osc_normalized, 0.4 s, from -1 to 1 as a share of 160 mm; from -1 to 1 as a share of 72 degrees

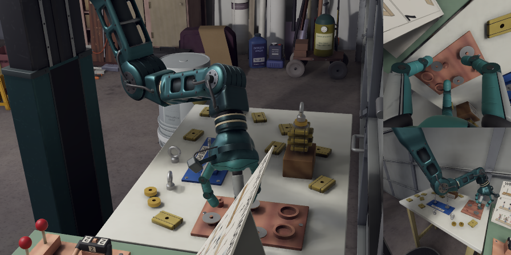R 516 -185 75, 1 0 -100, -59 81 -1, 67, tips 0 -42 154, 36 21 154, -36 21 154. Base. Camera 904 -974 647, -47 78 -42, 87 50 -5

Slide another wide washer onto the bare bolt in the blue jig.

[0.000, 0.000, 0.000, 0.000, 0.000, 0.000, -0.99, 0.000, -0.191, -0.015, 0.170, 0.100, -0.009, -0.175, 0.098, -0.015, 0.000, 0.000, 0.000]
